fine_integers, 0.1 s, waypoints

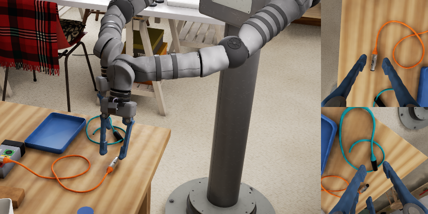R 621 -28 806, 7 23 -97, -95 30 0, 47. L 738 96 807, 29 15 -94, 45 -89 0, 45. Camera 1504 1046 1689, -61 -60 -51, -72 70 4
62141,-2754,80620,-17374,23708,2108,4738,73769,9644,80740,-29381,-7038,-4989,4489

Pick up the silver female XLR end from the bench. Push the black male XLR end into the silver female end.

62188,-2661,79974,-17464,23644,2129,4738,73916,9704,80133,-29379,-7061,-5001,4489
